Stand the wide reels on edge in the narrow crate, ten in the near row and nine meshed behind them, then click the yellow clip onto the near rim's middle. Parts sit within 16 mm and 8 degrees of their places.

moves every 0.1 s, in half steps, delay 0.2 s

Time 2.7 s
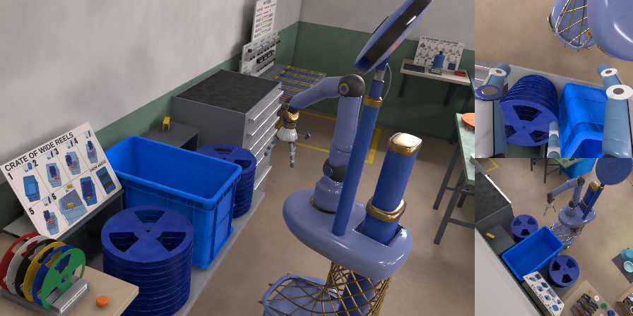C528 R576724682500600500437500422142t500418647i571541647m429541647e617619627

hold
R500496500
R500484500e500484500
R500470500e498468501
R500456500e500456500
R500446500e503456496
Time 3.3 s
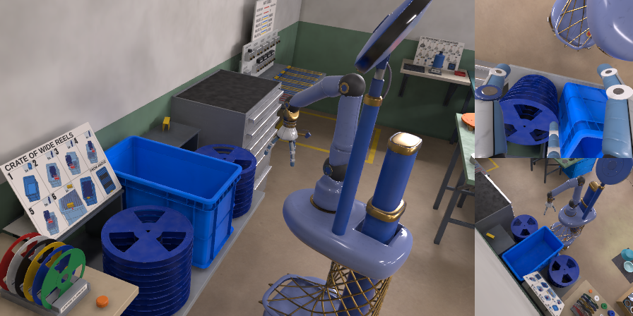C528 R576722682500600500438500422142t500418647i571541647m429541647e617618627

R500446500e503456496
R500454500e500456500
R500456500e500456500
R500454500e500456500
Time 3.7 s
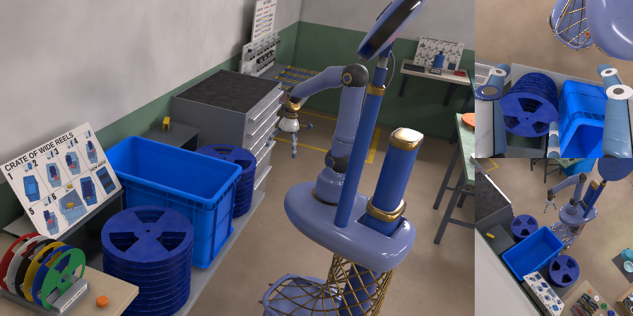C528 R576711682500600500437500422142t500418647i571541647m429541647e618609626

R500454500e500456500
R500458500e499456503
R500458500e498456501
R500460500e499456503
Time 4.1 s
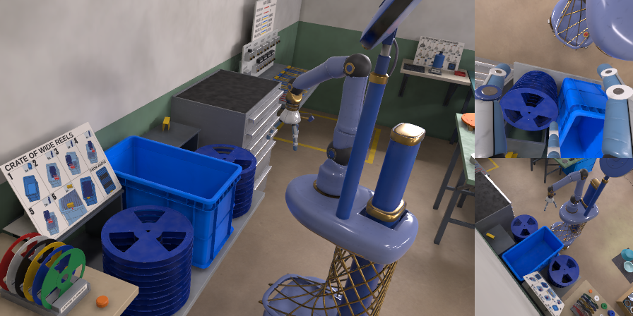C528 R576702682500600500438500422142t500418647i571541647m429541647e618599626

R500472500e496458506
R500486500
hold
hold
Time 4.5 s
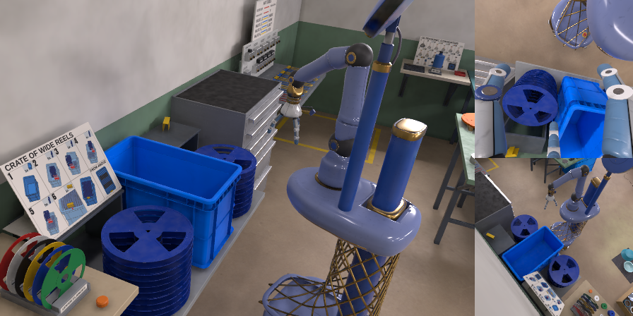C528 R576695682500600500438500422142t500418647i571541647m429541647e617590627

hold
hold
hold
B504506506
R500500500 B512516518
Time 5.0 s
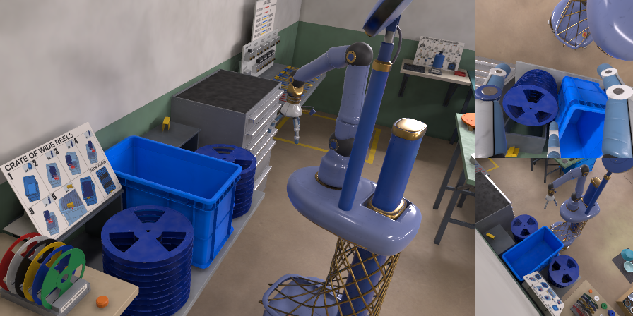C528 R576695682500600500438500422142t500418647i571541647m429541647e617589627

B521528532
B528538544
B532545551
B534549555
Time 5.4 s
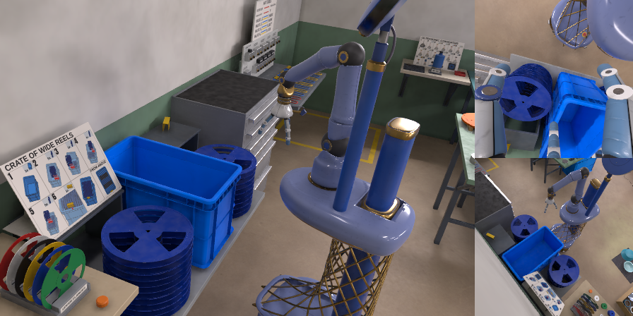C528 R562695676500600500443500418142t500418647i571541647m429541647e609589624

B534549554
B531544549
B526536541
B518525529
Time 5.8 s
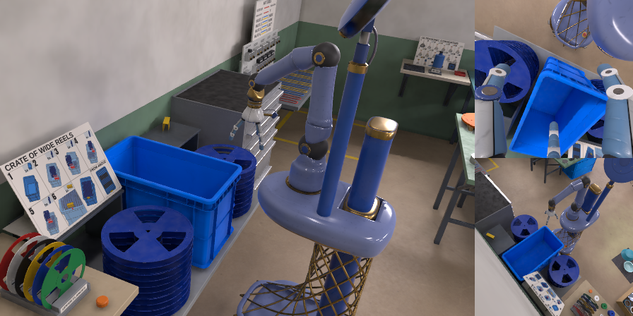C528 R530695657501600500456500410142t500418647i571541647m429541647e585589613

B509512514
hold
hold
hold
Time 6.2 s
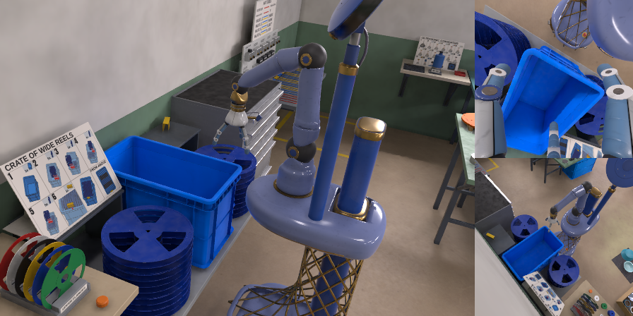C528 R517695646501600500463501407142t500418647i571541647m429541647e572589605

hold
hold
hold
hold
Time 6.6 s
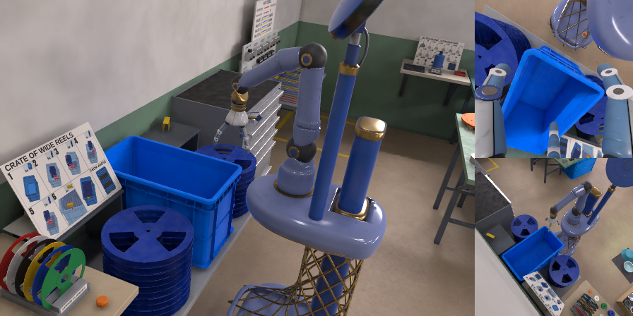C528 R517695647501600500463500407142t500418647i571541647m429541647e572589605

hold
E488497
E467491
E448487
E448487
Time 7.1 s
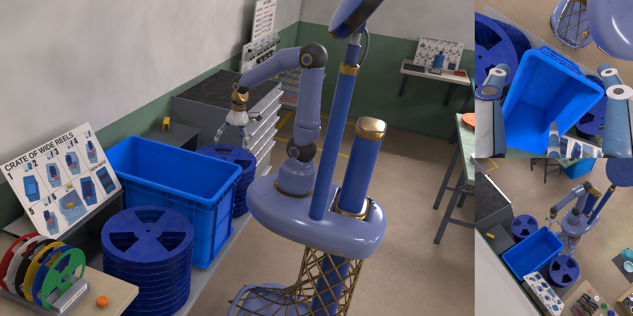C528 R517695647500600500462500407142t500418647i571541647m429541647e572589605

hold
hold
hold
hold
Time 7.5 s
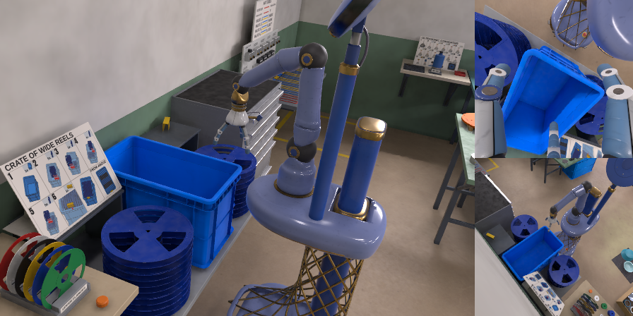C528 R517695647500600500462500407142t500418647i571541647m429541647e572589605

hold
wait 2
R497516482503492486500t500504500i496498500m504498500
R492534460506482472500t500510500i492495500m508495500
R484548442517470458500t500512500i490494500m510494500
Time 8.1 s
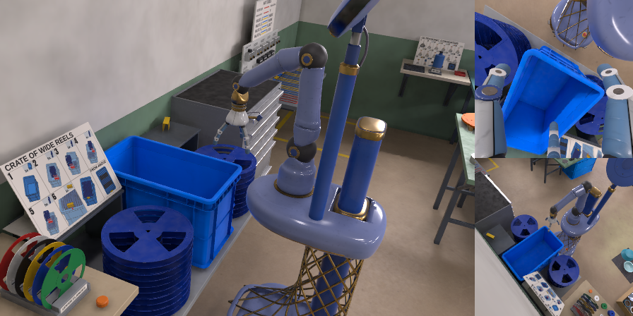C528 R517695647500600500462500407142t500418647i571541647m429541647e572589605

R480554430527462450500t500510500i491495500m509495500
R475544428539456453500t500507500i491495500m509495500
R467530431547452463500t500506500i491495500m509495500
R461514432553450476500t500505500i491495500m509495500
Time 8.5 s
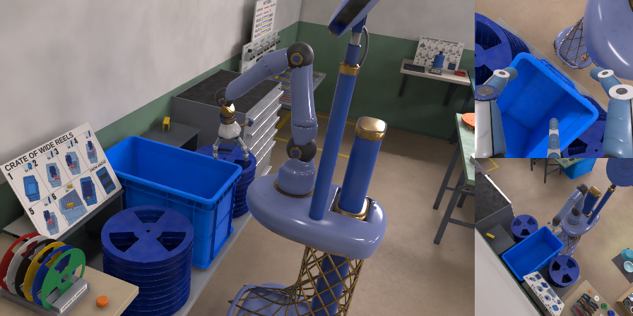C528 R515704636527595514484519403123t500430647i560535647m440535647e558592611

R453506429554448489500t500506500i491495500m509495500
R446504421553444502500t500507500i491495500m509495500
R445504410548440511500t500508500i491494500m509494500
R446504395543438519500t500508500i490494500m510494500
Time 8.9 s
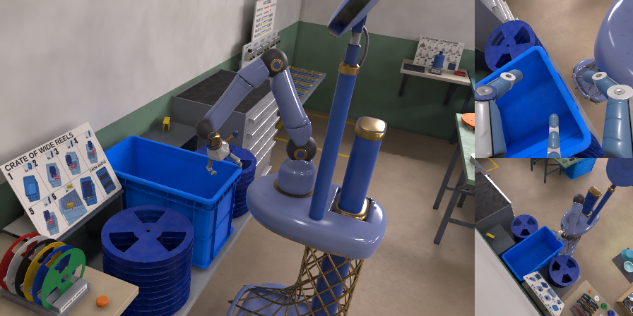C528 R507707623531576558523553418102t500438647i550529647m450529647e538598605

R452504384535438527500t500508500i490494500m510494500
R461504375526438531500t500508500i490494500m510494500
R474506374519440529500t500508500i489494500m511494500
R486520378511442528500t500510500i489494500m511494500
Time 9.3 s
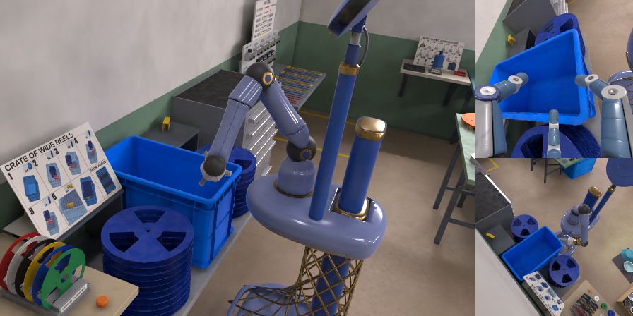C528 R494707602490554584543578455079t500447647i539522647m461522647e528606587

R496544387506448526500t500512500i495497500m505497500
R502580410502460521500t500512500i495497500m505497500
R506606430499470513500t500513500
R515600427495466513500t500509497i485492495m515492495
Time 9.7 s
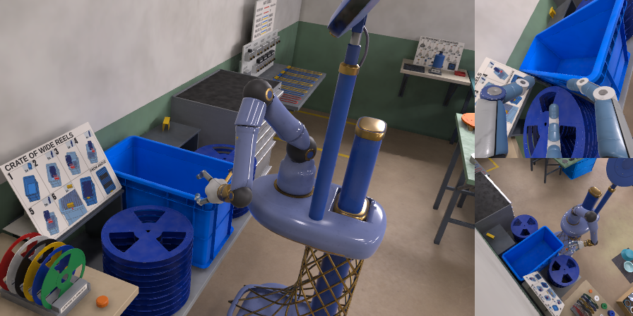C528 R489711576447539575539590480053t500459647i527516647m473516647e527615567

R527580409494458516500t500502499i499499499m501499499
R537564396491454519500t500501500
R539562401490456517500
R528572432494466518500i503502501m497502501e528588437
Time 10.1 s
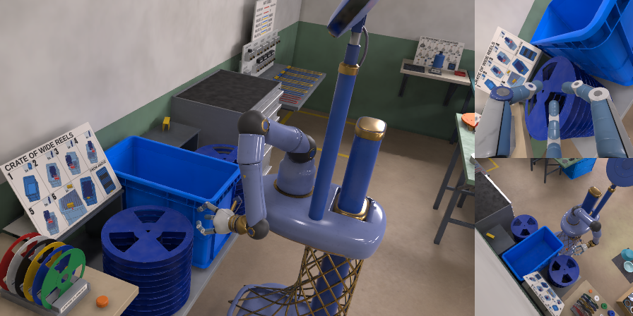C528 R491731557425533558532594488032t500471645i519511645m481511645e526634548

R512580467501482517500
R501572491504492514500
R498552501503498507500
R498528505502500504500
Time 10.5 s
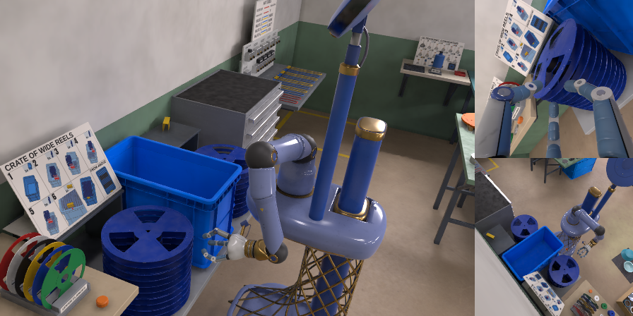C528 R497745541410523537522597491040t500471647i524514646m476514646e532653533

hold
hold
hold
hold
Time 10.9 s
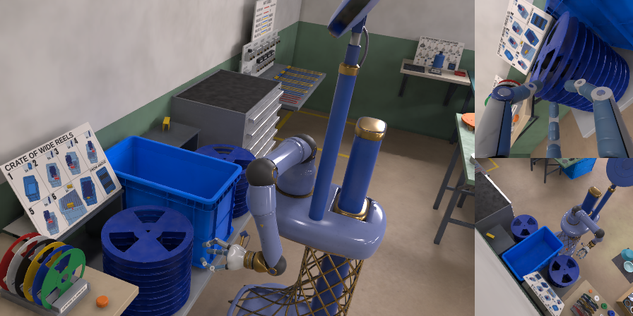C528 R496752541409519536517598493041t500471647i524514646m476514646e534663530

R485500506t500503500i498499500m502499500
R470498512t500505500i496498500m504498500
R462498513
R464498513t500505500i496498500m504498500
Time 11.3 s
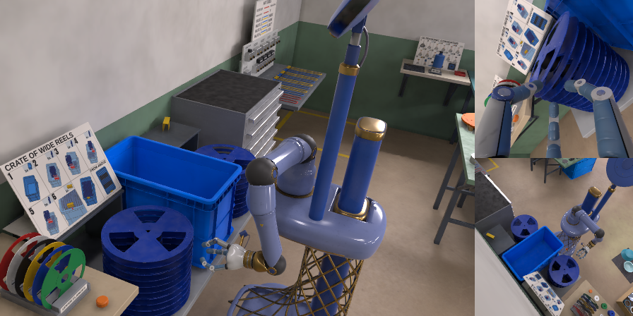C528 R495752541409519536517598493040t500472647i524514646m476514646e533662531

R469498513t500505500i496498500m504498500
R470500512t500505500i496498500m504498500
R467500514t500505500i496498500m504498500
R463500515t500505500i496498500m504498500
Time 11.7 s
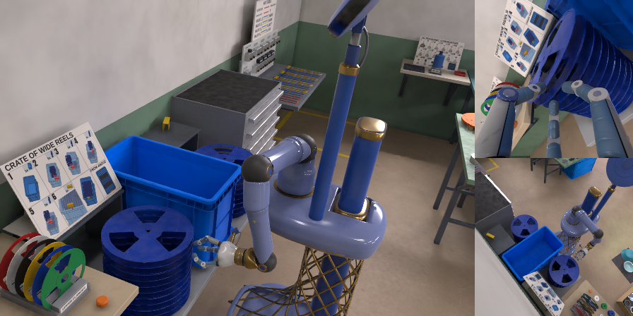C528 R488752544409519537518598493029t500478647i520512646m480512646e530661533

R465500515t500505500i496498500m504497500
R470498512t500505500i496497500m504497500
R480498508t500505500i496497500m504497500
R489500505t500505500i496497500m504498500
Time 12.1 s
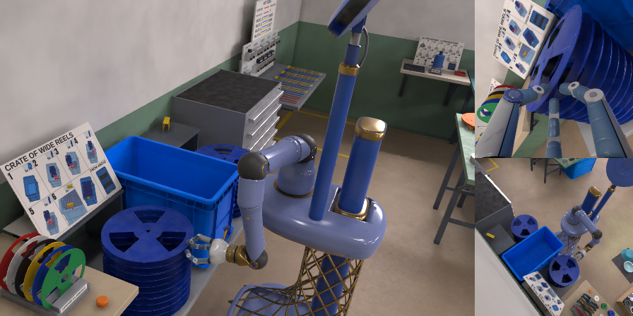C528 R481752547409519537518598493018t500484647i515509646m485509647e527660535

Rt500505500i496498500m504498500
R498500501t500499500i496498500m504498500
Rt500499500i496498500m504497500
Ri495497500m505497500
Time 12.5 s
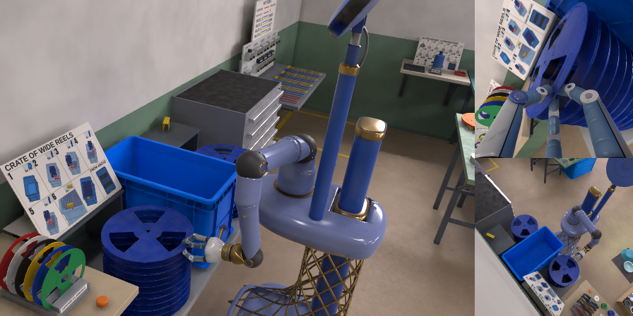C528 R478752548409519537518598493008t500489647i511506647m489506647e526660536

Ri495497500m505497500
Rt500507496i492495495m508495495
Rt500522487i475486479m525486479
Rt500533475i464479459m537479459
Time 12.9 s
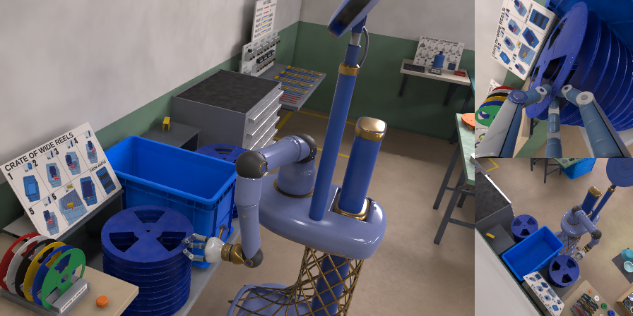C528 R478752548409519536518598493003t500488647i507504648m493504648e526660536

R500496500t500535472i462478454m539478454
R502482499499500498500i465478457
R501462497498500496500i465478458
R500438494497502493500e498432522
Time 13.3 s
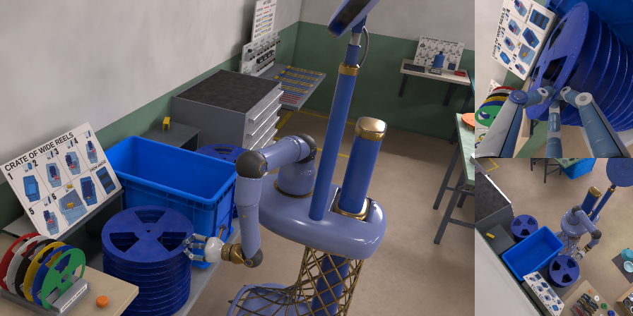C528 R477752548409519536518598493000t500492645i502503644m496503645e525660537

R496418491496504491500e499408535
R491396484492510486500e506384552
R486378476491518482500e515372567
R477372471488524477500
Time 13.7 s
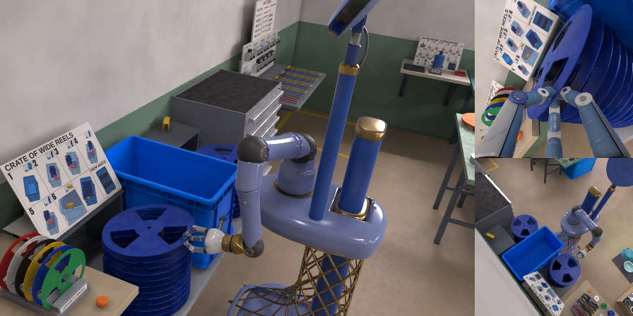C528 R477740547410524537522597491000t500492644i502503644m496503645e525646541

R468374470485530474500
R463376472483532475500m537478456
R461378475481532475500
R459378480482532477500
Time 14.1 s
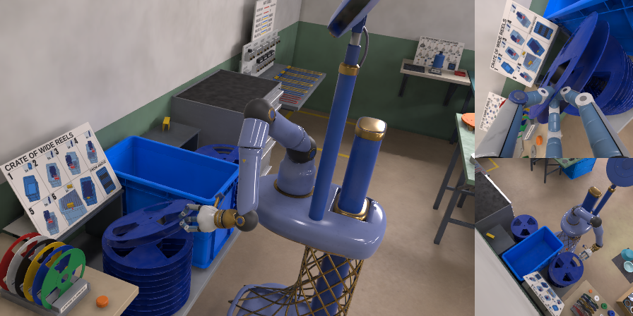C528 R473715542422542548535591478000t500492645i502504644m496503645e529621556

R460382486480532478500
R458386493479532481500
R457388501477530481500
R456396509476530484500
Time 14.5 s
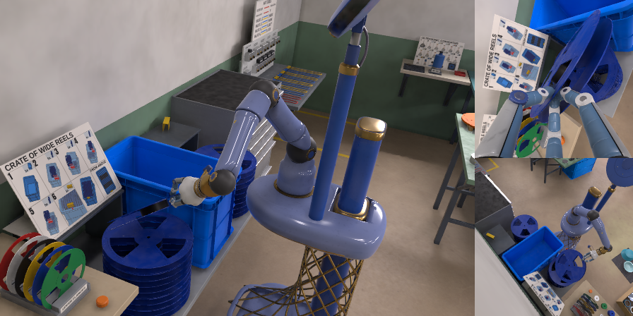C528 R466691538445562556544579456000t500492645i502504644m496503645e531612567

R458408519476532484500
R457420531477532486500
R457428542476532488500
R460436549474532489500
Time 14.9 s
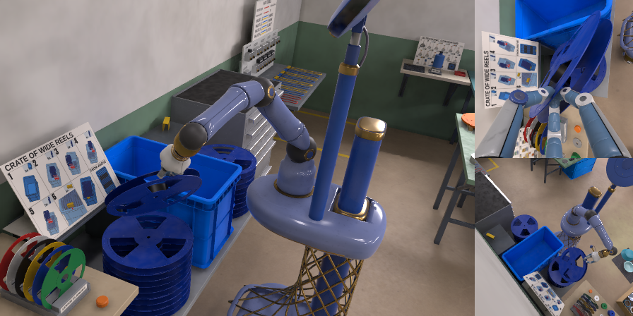C528 R458670539467578553541562433000t500492645i502504644m496503645e527613571

R464440554472532490500
R467444561473532492500
R472448568472534494500
R479454580472534496500
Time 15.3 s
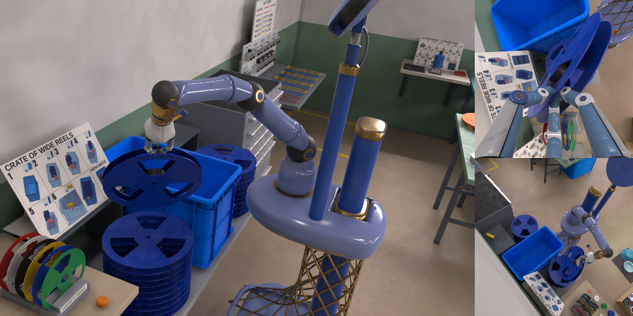C528 R451656549487590541528543414000t500492645i502504644m496503645e520618574

R487460594472534496500
R496468612473534498500
R506476623474534500500
R515480630477532501500
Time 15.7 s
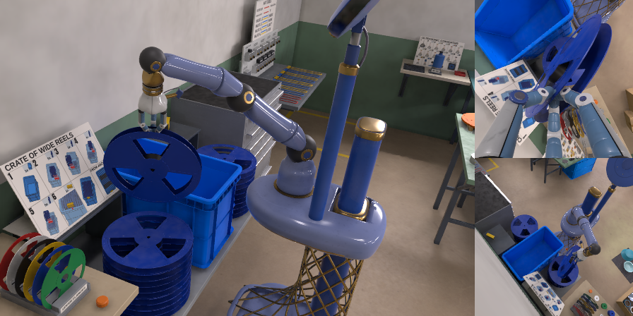C528 R446647564498598522507522403000t500492645i502504644m496503645e514621582

R521482630477530503500
R528486629480528504500
R532490625483524505500e563462580
R535496615486518504500e557470565
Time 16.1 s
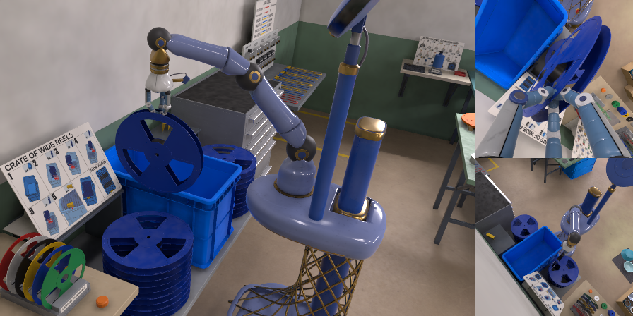C528 R448644590501600504483504401000t500492645i501504644m496502645e522609605

R532502604490514502500
R530506589494512500500
R527512575494508502500m538479455
R521518561496506502500
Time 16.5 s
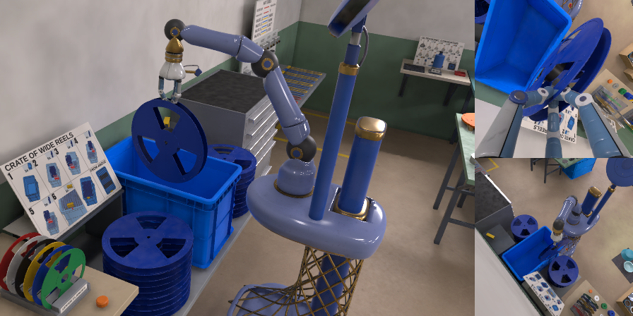C528 R455643615497600493469493405000t500492645i501504644m495502645e535602619

R517520547496506502500
R512518534m538479456
R510514524498502501500
R505506513i467477459m538480455
